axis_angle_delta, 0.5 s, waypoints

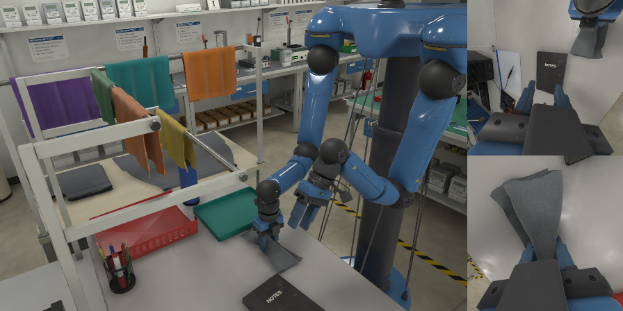R 478 -47 17, 0 0 -100, 100 -5 0, 38. L 506 124 230, 49 -3 -87, -87 4 -49, 40. Base. Camera 1057 674 834, -48 -76 -45, -83 56 -5

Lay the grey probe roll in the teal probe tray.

right position: 0.0 0.0 0.8; rotation: -0.44 0.90 0.04 0.3; gripper: 2.8
left position: 0.0 0.0 0.0
base: 0.0 0.0 0.0
